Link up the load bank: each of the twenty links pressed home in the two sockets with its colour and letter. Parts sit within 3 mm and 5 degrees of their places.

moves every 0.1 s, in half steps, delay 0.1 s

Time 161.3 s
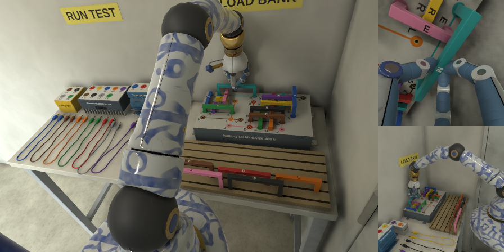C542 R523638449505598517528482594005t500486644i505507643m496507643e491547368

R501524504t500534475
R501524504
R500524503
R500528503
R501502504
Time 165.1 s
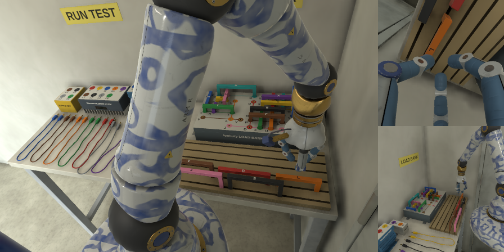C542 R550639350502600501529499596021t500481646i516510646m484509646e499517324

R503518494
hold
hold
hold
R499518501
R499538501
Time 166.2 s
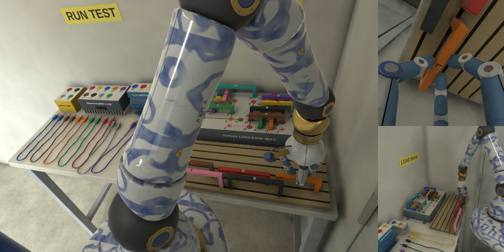C542 R550649350502600500530500596018t500483647i514509647m486509647e505521328

Ri501500500m504497500
Rm505496500
Rm505497500
Rm506496499
Rt500502499i499499499m503498498
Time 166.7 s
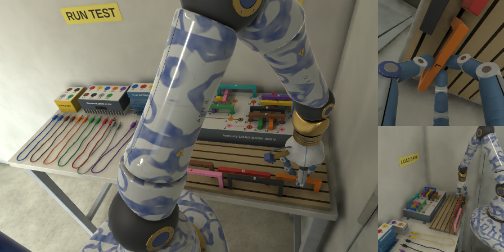C542 R550650350502600500529500596016t500481647i514509647m490507648e505521328

Rt500518491i480488487m520487485
Rt500532480i465479470m534479466
R500492500t500539470i461477457m539474450
R500484500i466478463m536475455
R500476500i465478461
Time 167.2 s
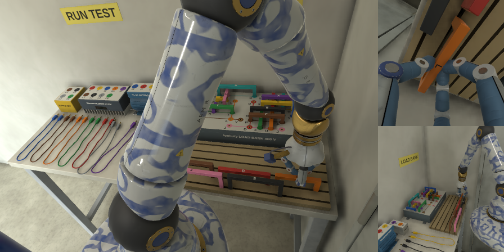C542 R550649350502600500530500596004t500484645i506506642m496505644e504521328

R499468501t500536472
R499454501m535474456
R495440507500496500500
R486426529499480501500
R475420555499464501500
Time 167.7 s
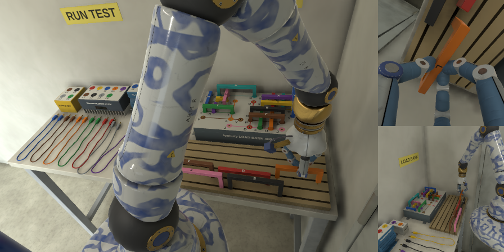C542 R549637351502600500527499596004t500485645i506506642m496506644e497515323

R462432583499450501500
R454450604500440500500
R449468617500438500500
R446480622500438500500m535473456
R445490623501440501500
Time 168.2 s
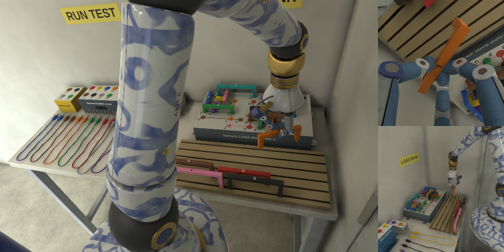C542 R538623377502600500478501597004t500485645i506506642m496506644e491515328

R446496622501440501500
R445502621501440501500
R445508621501438501500
R449516617501438501500t501536472m534472456
R454522610503438500500
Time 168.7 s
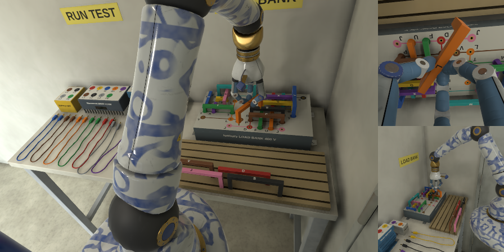C542 R524623409501600500429501570004t500485645i505506642m496505644e494525345

R459528594503438500500
R467534573503442500500
R481536544503460500500
R493532520501480499500
R498518504
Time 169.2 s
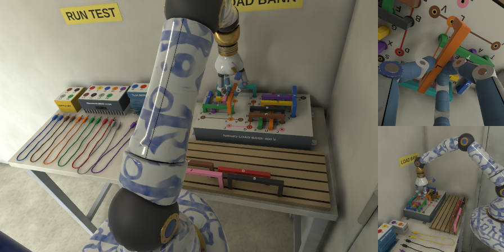C542 R515632429501600500405501530004t500484645i505506642m496505644e497536357

hold
Rt501536472m533472457
hold
R500500500
hold
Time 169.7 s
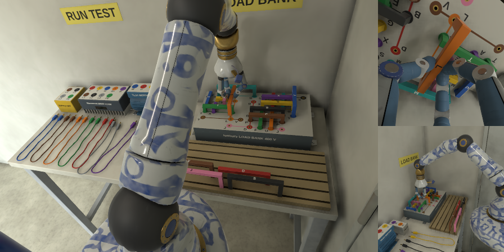C542 R515633429501600500404501529004t500484645i505506642m496505644e497536357

R500502500500498500500
R503506500499496501500t501537471m533471457
R503510500t501537472m533471458
R501512501t501537472
R500510500t501537472
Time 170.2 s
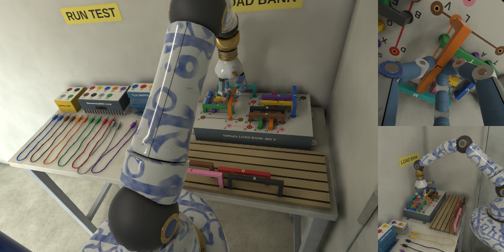C542 R515635429501600500404501527004t500484645i505506642m495505645e497537358

R500510500t501537471
R500510500t501537471
R500512500t501537471m533471458
R500516500t501537471
R500518500t501537471
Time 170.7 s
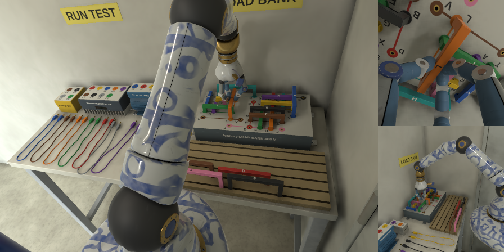C542 R515637429501600500404501527004t500484645i504506642m495505645e498538358

R500518500t501537471
R500522500t501537471i467478462m532471459
R501524499t502537471
R500528500t500536473m538476453
R501500501500500500500
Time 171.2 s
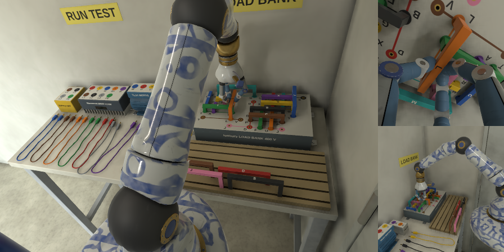C542 R516639429501600501404501527003t500485645i505506642m496505644e498539359

R500500500
Ri467477461
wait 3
Rt500534475i468478463m536476456
R499498499500500503500t500518490i482488485m521486483
Rt500499500i499500500m501500500
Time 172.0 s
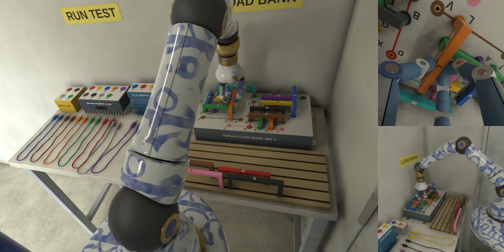C542 R516639429501600500404501527004t500485645i505506642m496506644e498538358

Ri501500500m499500500
Rt500499500i501501500m499500500
Rt500499499i501500499m499500499
Rt500498499i502501500m499501499
Rt500497499i502501500m498501499
Rt500498500
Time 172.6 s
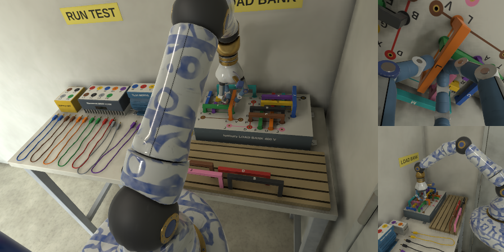C542 R515639429500600500404500527012t500480645i508508643m493508645e498538358

Rt500500501i503501500m497501500
Rt500502500
Rt500503500i504501501m496501500
Rt500500501i505501502m493502501
Ri506501503m493502502
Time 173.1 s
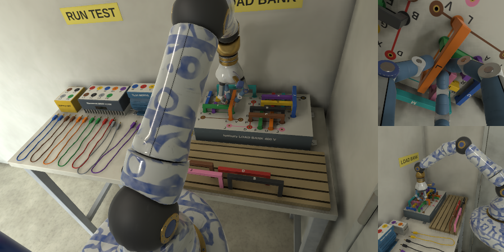C542 R515639429500600500404500527017t500481645i512509644m488509645e498538358

hold
R500496500t500499501i504501502m496501501
R500490500
R500480494499504499500t500499500
R501470483499510499500t500501500i500499500m500499500
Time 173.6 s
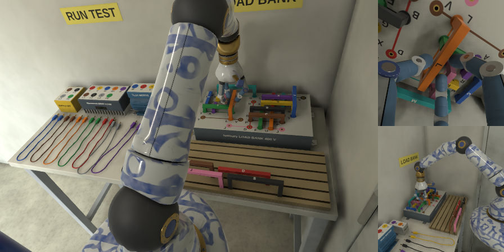C542 R515637429500600500404500528026t500479647i518511647m482511647e498537358

R499470460497528500500t500503499i497498499m503498499
R500478432496548498500t500509497i490494495m510494495
R500488411493560495500t500503499i496498498m504498498
R501496397493564495500t500507497i490494495m510494495
R500502390492564497500t500496502i505503503m496503503
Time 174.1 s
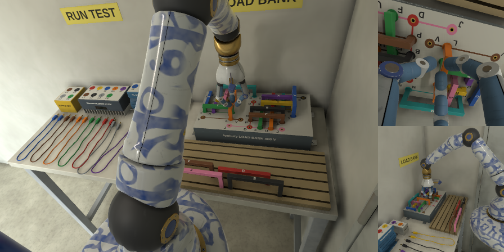C542 R515632410502600497424504565011t500485645i511506643m488507643e492525347

R501506385492564497500m495503503
R501508385492566497500
R501512385492566497500
R502514390493564498500
R502518395493564498500
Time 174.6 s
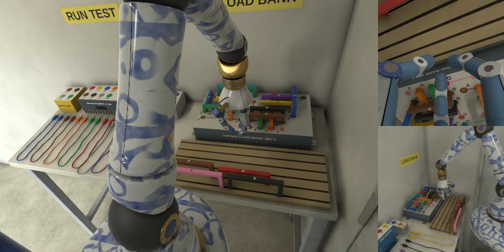C542 R515634380501600491474509596021t500481647i516509646m484509646e486516334

R500520405492564497500
R501522418492564497500
R501524439494554497500
R502526463496538498500
R499520484496520498500
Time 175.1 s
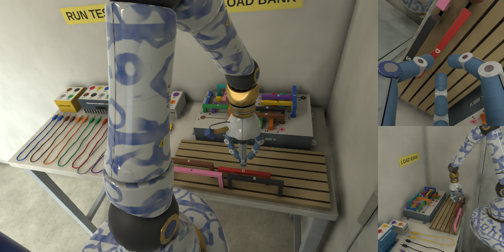C542 R516640361497599487525514596022t500481647i516509646m484510646e485514330

hold
hold
R501500499500500500500
hold
R501512501
